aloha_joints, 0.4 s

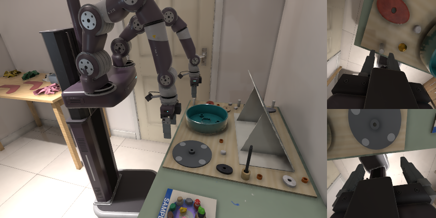R joints 10 19 38 112 0 11 0, 346 -237 935, 0 0 -100, -17 -98 0, 94. L joints 4 46 22 88 0 23 -4, 476 222 885, 0 0 -100, 0 -100 0, 34. Torso joints 785. Base. Camera 394 -875 1367, -10 88 -47, 100 8 -6
[0.078, 0.805, 0.392, 1.532, -0.002, 0.406, -0.077, 0.36, 0.168, 0.326, 0.658, 1.962, -0.001, 0.196, 0.007, 1.00, 0.785, 0.000, 0.000, 0.000]

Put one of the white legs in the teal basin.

[0.078, 0.848, 0.392, 1.499, -0.002, 0.403, -0.072, 0.36, 0.168, 0.327, 0.658, 1.961, -0.001, 0.196, 0.008, 1.00, 0.785, 0.000, 0.000, 0.000]
